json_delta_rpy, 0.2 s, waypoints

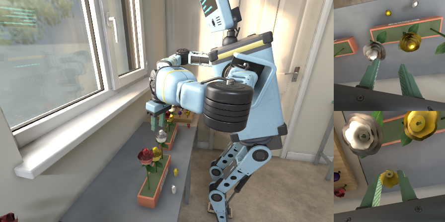R 469 -31 188, 0 0 -100, -6 100 0, 31. L 352 348 255, 15 -6 -99, 37 93 0, 38. Base. Camera 135 946 590, 26 -89 -39, -96 -27 -3

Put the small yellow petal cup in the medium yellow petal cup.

{"right": {"position": {"x": -32.5, "y": 28.6, "z": 17.8}, "rotation": {"roll": 0.1, "pitch": 0.5, "yaw": -8.7}, "grip": 0.27}, "left": {"position": {"x": -23.9, "y": 39.5, "z": -25.0}, "rotation": {"roll": -0.6, "pitch": -1.9, "yaw": -5.0}}, "base": {"forward": -0.5, "left": -0.3, "turn_left": 0.0}}
